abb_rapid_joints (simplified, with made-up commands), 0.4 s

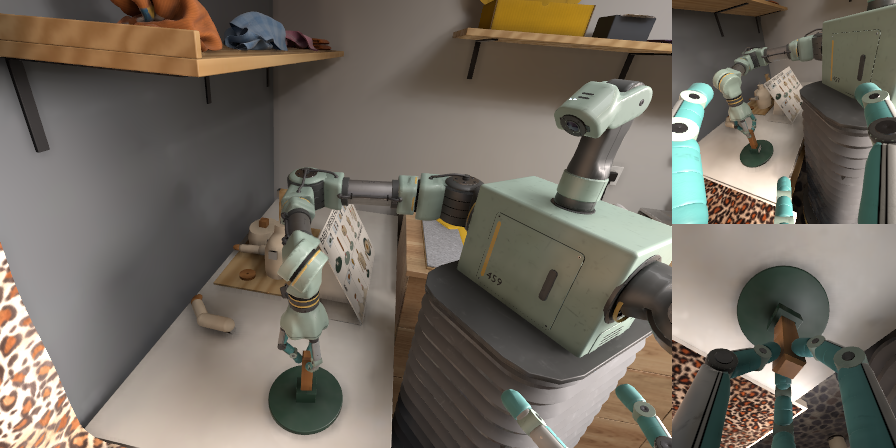R joints 86 42 -95 112 -124 100 66, 443 -182 134, -4 2 -100, -89 44 5, 18, tips 0 -12 145, 16 8 145, -18 9 146. L joints 37 56 -12 107 -61 102 -156, 353 215 405, -28 -96 -7, -90 23 37, 142, tips 0 82 147, 71 -41 147, -71 -41 147. Torso joints 324. Base. Camera 670 281 731, -45 -76 -47, -88 47 8
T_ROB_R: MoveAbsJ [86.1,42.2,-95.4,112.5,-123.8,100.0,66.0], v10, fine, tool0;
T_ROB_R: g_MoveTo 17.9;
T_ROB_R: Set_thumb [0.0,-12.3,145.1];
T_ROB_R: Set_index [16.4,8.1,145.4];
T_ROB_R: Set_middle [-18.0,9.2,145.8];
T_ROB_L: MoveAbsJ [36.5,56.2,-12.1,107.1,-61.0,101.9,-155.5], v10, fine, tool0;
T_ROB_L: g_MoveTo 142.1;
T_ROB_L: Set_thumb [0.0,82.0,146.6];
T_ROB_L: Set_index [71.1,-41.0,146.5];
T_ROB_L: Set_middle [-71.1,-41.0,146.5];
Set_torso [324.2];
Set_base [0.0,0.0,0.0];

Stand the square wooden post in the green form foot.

T_ROB_R: MoveAbsJ [89.6,42.3,-96.1,112.9,-121.1,100.8,65.7], v40, fine, tool0;
T_ROB_R: g_MoveTo 23.1;
T_ROB_R: Set_thumb [0.0,-15.4,145.1];
T_ROB_R: Set_index [19.2,9.9,145.7];
T_ROB_R: Set_middle [-20.7,10.6,146.0];
T_ROB_L: MoveAbsJ [36.4,56.2,-12.1,107.2,-61.0,101.9,-155.6], v10, fine, tool0;
Set_base [0.0,-0.1,0.0];
